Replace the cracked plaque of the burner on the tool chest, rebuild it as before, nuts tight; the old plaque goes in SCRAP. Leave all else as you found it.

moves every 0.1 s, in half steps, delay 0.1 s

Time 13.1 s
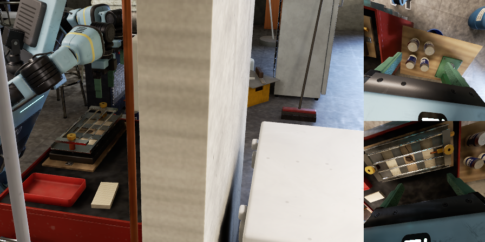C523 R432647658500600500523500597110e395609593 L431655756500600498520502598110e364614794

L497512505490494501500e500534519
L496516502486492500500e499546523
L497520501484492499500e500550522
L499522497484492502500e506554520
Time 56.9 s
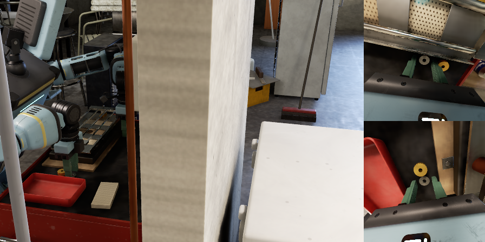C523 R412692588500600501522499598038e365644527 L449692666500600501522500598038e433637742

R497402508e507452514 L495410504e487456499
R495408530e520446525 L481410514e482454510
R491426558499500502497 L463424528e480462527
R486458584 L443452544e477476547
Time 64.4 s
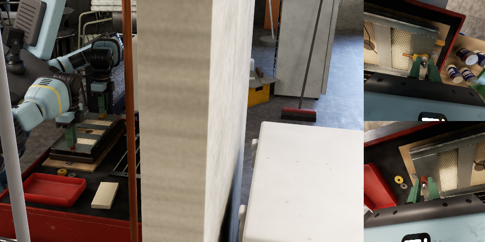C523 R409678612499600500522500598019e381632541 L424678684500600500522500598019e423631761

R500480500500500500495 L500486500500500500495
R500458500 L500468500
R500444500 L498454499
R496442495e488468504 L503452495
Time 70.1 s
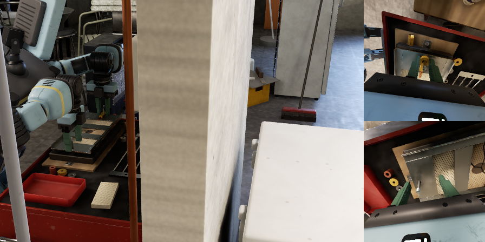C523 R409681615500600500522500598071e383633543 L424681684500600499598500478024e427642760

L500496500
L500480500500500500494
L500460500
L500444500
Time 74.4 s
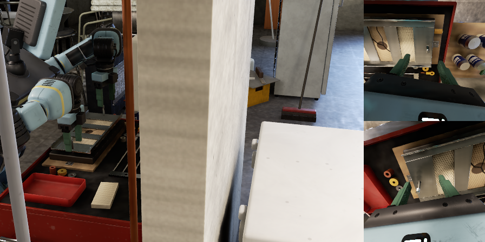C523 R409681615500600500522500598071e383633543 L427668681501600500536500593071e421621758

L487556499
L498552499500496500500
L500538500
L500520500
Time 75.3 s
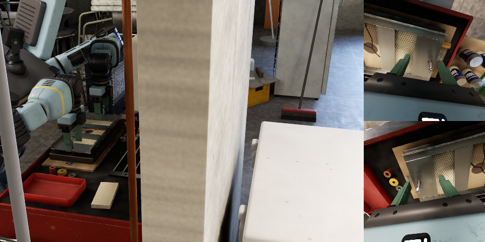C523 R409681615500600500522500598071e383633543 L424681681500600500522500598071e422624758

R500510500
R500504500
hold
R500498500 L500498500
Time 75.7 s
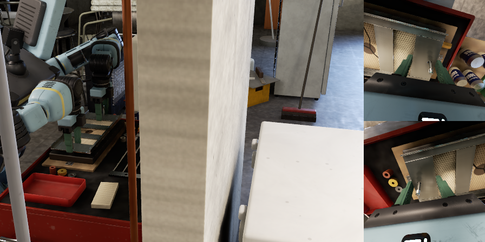C523 R409682615500600500521500598059e383634543 L424682681500600500522500598059e422625759

R500486500 L500484500
R500470500 L500468500
R500460500 L500460500
R500458500 L500456500e489476498
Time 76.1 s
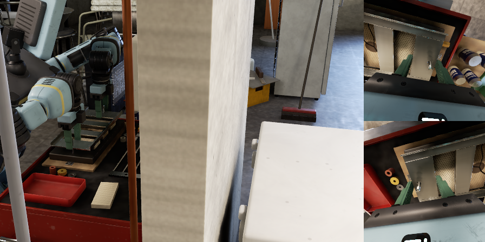C523 R409678615500600500521500598059e383632543 L424678681500600500522500598059e422624759

R500456500 L500456500
R504458498 L505458496
R528466487 L528466487
R556472472e497494501 L556472472
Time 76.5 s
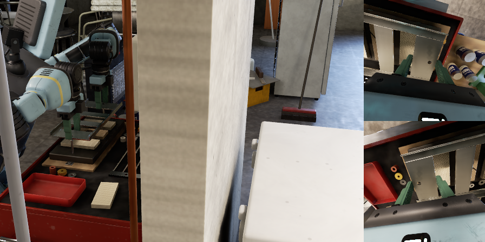C523 R410669614500600500522500598059e382628544 L425669680500600500522500598059e420620758

R581486460e502502501 L582486458
R596500455e509512504 L595500452
R598520456 L596520450
R595536457 L593536453e527518439
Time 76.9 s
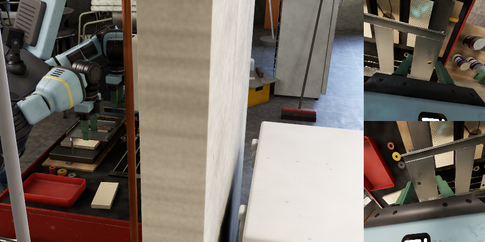C523 R428667605499600500521500598059e383629545 L443667672499600500522500598059e425620748

R591548459 L590548453e527524436
R587554461 L587556454e525532440
R583562463 L581564455e524540437
R577564466 L574564460e520540439
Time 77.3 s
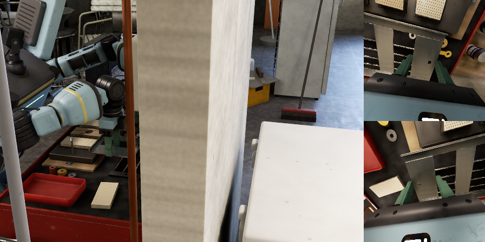C523 R447678595499600500521500598059e388635548 L462678662499600500522500598059e431626735

R551562480 L546560473e514534459
R523552494 L521554485e508526484
R506540502 L504540493498500499500
R501524506501502498500 L498526496
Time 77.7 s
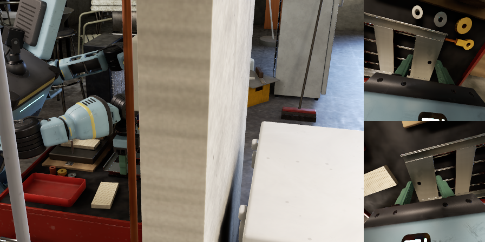C523 R457691591500600499521501598059e392642550 L471690658499600500522500598059e434633726

R498514506 L497514498
hold
hold
hold
R501504506503500499512 L498504496500498500512
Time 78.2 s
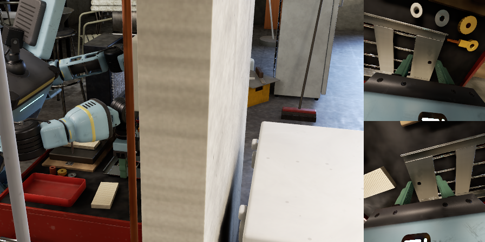C523 R456693591500600499521501598059e392643550 L471692658499600500522500598059e434635726

hold
hold
hold
R499486502 L499494502
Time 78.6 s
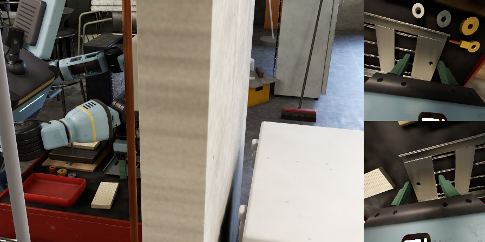C523 R457693591500600500521500598071e392644550 L471693657499600500521500598071e434635725

R498462503 L501484503
R487444516 L502476501
R469440540498500499497 L502474501
R455444562 L500480500
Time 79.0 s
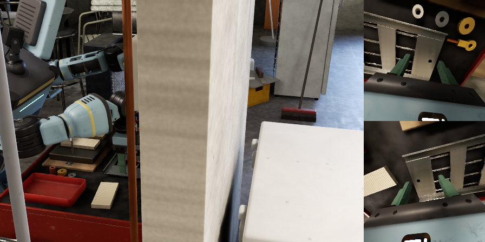C523 R455684594500600501522499598070e392639551 L471689657499600500521500598071e434633725

R450448570
R448454573
R446460572
R444464576e506464528
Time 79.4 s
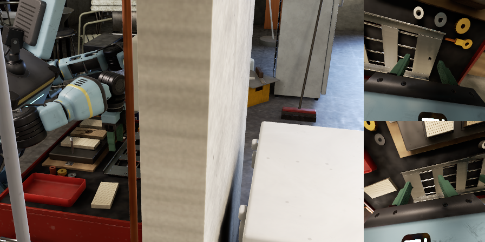C523 R445674607501600500522500598068e392634553 L471687657500600500521500598071e434633725

R443464577e508468532
R444472578e510472535
R443486580
R442496582
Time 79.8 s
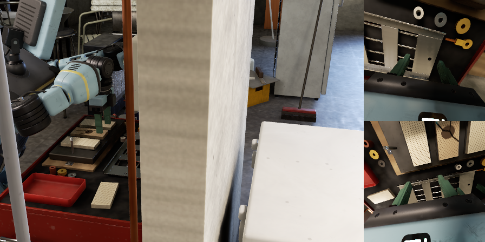C523 R432667627501600500522500598068e395626562 L471687657499600500521500598071e434633725

R441500581501500503500
R445508574
R455524562
R471544541
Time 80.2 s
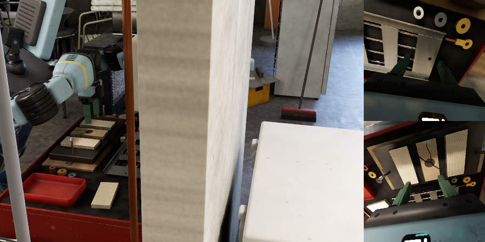C523 R421667642500600500522500598068e397624570 L471687657499600500521500598071e434633725

R488562518e512522508
R498562503e507520497
R501546498e506522494
R501526498e505518496
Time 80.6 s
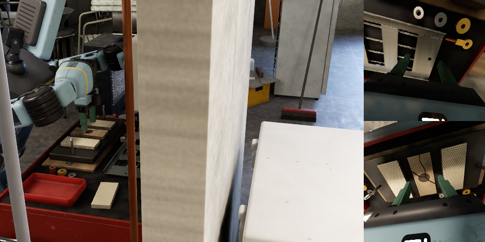C523 R417679648500600500522500598068e400627573 L471687657499600500521500598071e434633725

Re501506498
hold
hold
R500500500
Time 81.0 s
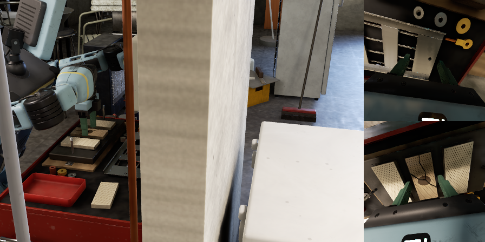C523 R417682647500600500522500598068e401630572 L471687657499600500521500598071e434633725

R500506500
R500514500
R500514500500500500483
hold
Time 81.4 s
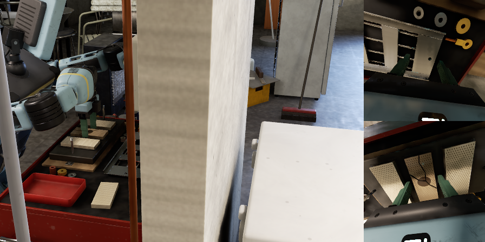C523 R417684647500600500522500598068e401630572 L471687657499600500521500598071e434633725

hold
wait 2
R500500500500500500494
R500492500
R500474500
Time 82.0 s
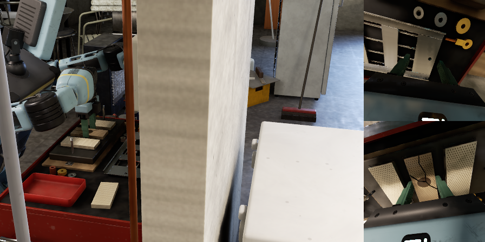C523 R417684647500600500522500598055e401631572 L471687657499600500521500598071e434633725

R500458500
R497448501
R497444501
R500442500
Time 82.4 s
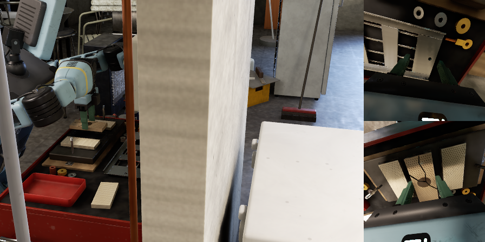C523 R416673648500600500522500598055e399626573 L471687657499600500521500598071e434633725

R498452482
R492464450e475482458
R489478421e466494431 L500500500
R486492403e459506416
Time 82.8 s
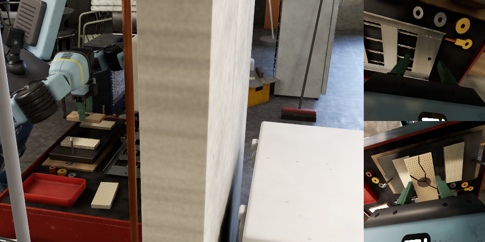C523 R415665640500600500522500598055e396623569 L471687658499600500521500598071e434633725

R485500398
R485500398
R484500399
R483500398498502499500e437520424
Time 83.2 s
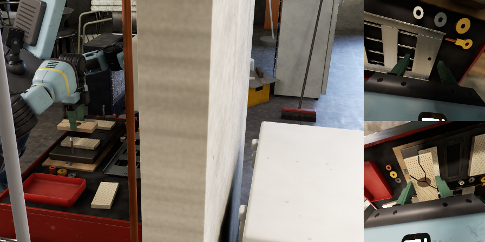C523 R412665618500600501522499598055e386626550 L471687658499600500521500598071e434633725

R484500396e431518429
R485500398e430522435
R485500398e428526442
R484498399e428526449
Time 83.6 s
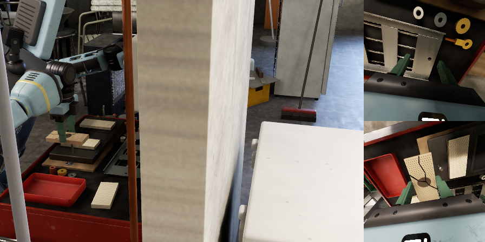C523 R408665596500600501522499597055e372631534 L471687658499600500521500598071e434633725

R484498399e429530454
R484500399e428528460
R486508400e431528467
R485518405e434526474
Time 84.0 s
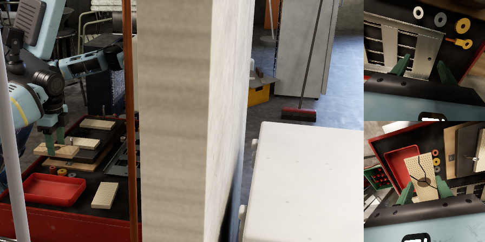C523 R405665573500600501522499597055e355637524 L471687658499600500521500598071e434633725

R489540429
R495566463
R500574488
R501562498
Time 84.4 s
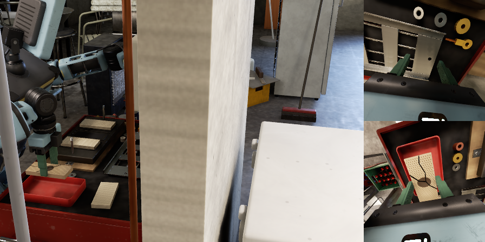C523 R403676560500600500522500598055e343644519 L471687657499600500521500598071e434633725

R499538502
R499514502
R500502500
hold
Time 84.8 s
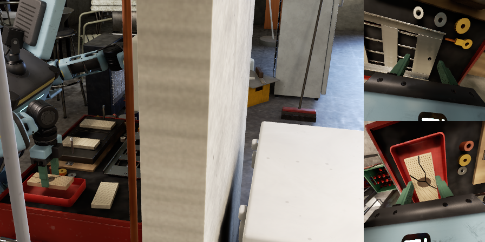C523 R403683560500600500522500598055e341647518 L471687658499600500521500598071e434633725

hold
R498514503500496500500
R495528504500494500500
R494534506499494502500
R495532504500494500500
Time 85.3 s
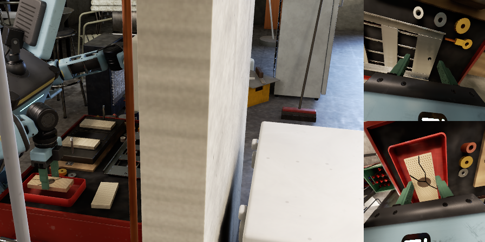C523 R402687561500600500520500598055e341649518 L471687658499600500521500598071e434633725

R498526503
R499516502500498500500
R500508500
hold
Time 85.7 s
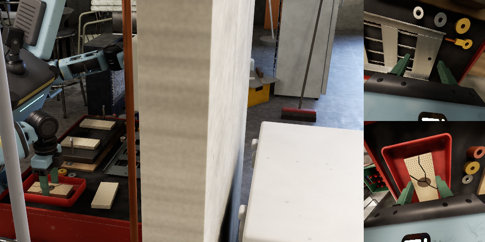C523 R401692562500600500517500599056e340650517 L471687658499600500521500598071e434633725

hold
R500500500500500500500
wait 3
R500500500500500500513
hold
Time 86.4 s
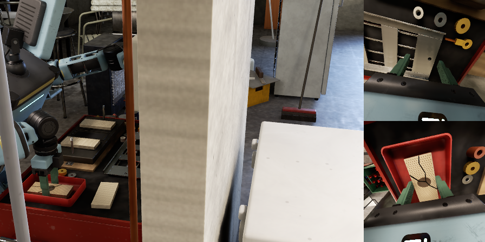C523 R401692562500600500517500599056e340650517 L471687658499600500521500598071e434633725

hold
hold
R500490500
R500468500
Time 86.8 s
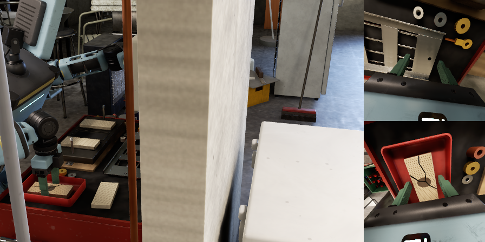C523 R401692562500600500517500599068e340650517 L471687658499600500521500598071e434633725

R511450498500512500500
R540446493500540500500
R568454487500568500506
R586476484500586500500e565482521
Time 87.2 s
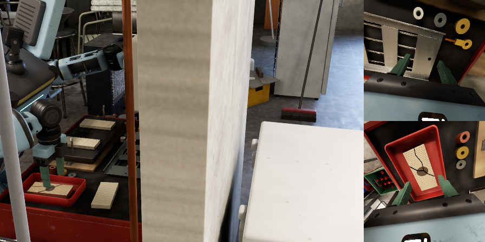C523 R409680560500600500544500590074e348647519 L471687658500600500521500598071e434633725

R594494484500594500500e567484525
R596502484500596500500e570488528
R597504482500596500500e568490532
R597512482500596500500e564492534
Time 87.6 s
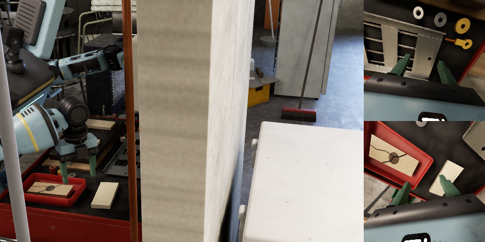C523 R428680557499600500588501547074e359644524 L471687658500600500521500598071e434633725

R584522485500584500500
R556532491499556497500
R528534494499528497500
R509520497498510499500
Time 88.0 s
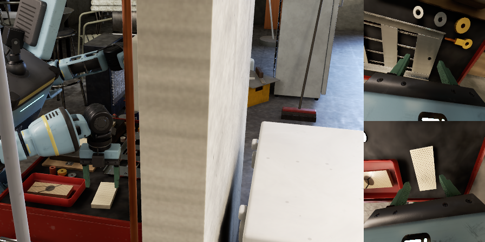C523 R443685554499600500600501496074e371644530 L471687658499600500521500598071e434633725

hold
hold
hold
R501510513501502498500
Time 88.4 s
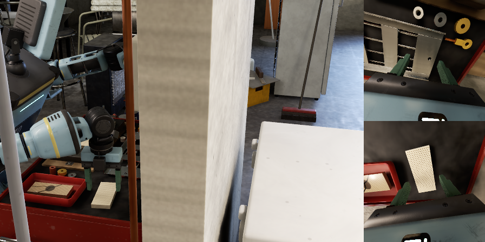C523 R443686554500600500600500494074e372645530 L471687658500600500521500598071e434633725

R503522525501504498500
R500532522
R500532507502500501476
R500522500
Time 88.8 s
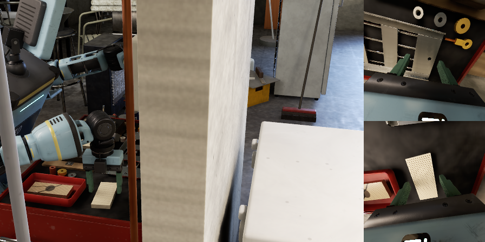C523 R444692558500600500600500492071e372647531 L471687658499600500521500598071e434633725

hold
hold
R500496500
R500474500498500499494
R498446503498498499500
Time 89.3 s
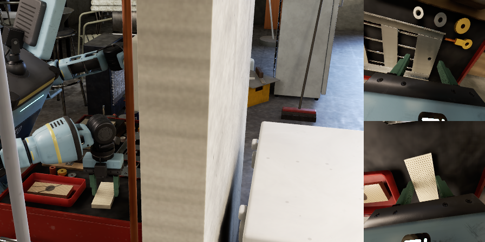C523 R444693557500600501600500492056e372648530 L471687658499600500521500598071e434633725

R491428525500488500500
R485424550500478500500
R478438571500468500500e514468516
R471456589500460500500e515474517
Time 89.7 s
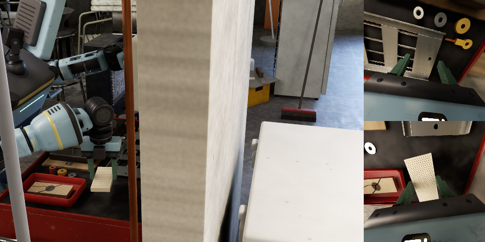C523 R442679563501600500600499501055e374642532 L471687657499600500521500598071e434633725

R470466595500456500500e520480520
R470470597500454500500e521468526
R470472597500456500500e521458530
R470472597500456500500e527464536
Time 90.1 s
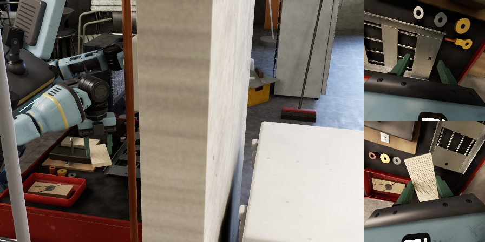C523 R436671583501600500594499533055e378636537 L471687657499600500521500598071e434633725

R470476597502456501500e532476540
R469480599502454501500
R469486599500454500500
R468494601500454500500
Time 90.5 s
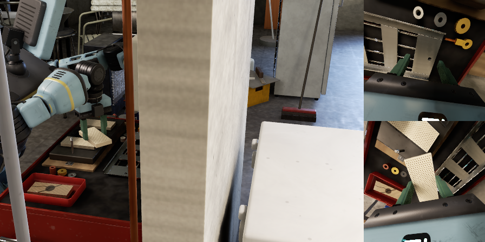C523 R428665608500600501575499566055e386629548 L471687657499600500521500598071e434633725

R468500601500454500500
R471500600500454500500
R471498600500454500500e536486569
R469502599500456500500e532488568
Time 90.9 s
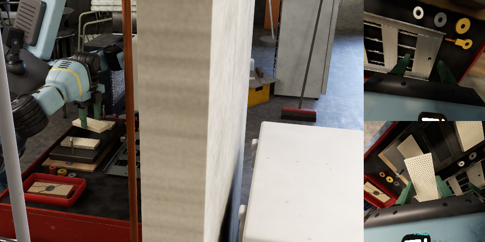C523 R422665630500600500547500588055e395627562 L471687657499600500521500598071e434633725

R473516585500462500500e529500562
R480532568502470501500e525512550
R489548538502482501500
R497558512
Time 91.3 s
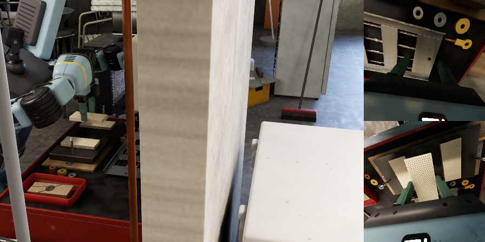C523 R417668646500600500524500597055e400627572 L471687658499600500521500598071e434633725

R501552498
R501540498
R500530500
R500522500
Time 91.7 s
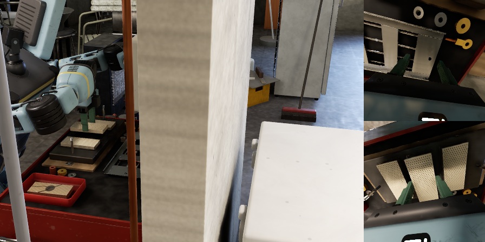C523 R417680647500600500522500598055e402634572 L471687657499600500521500598071e434633725

hold
hold
R500500500
hold
hold
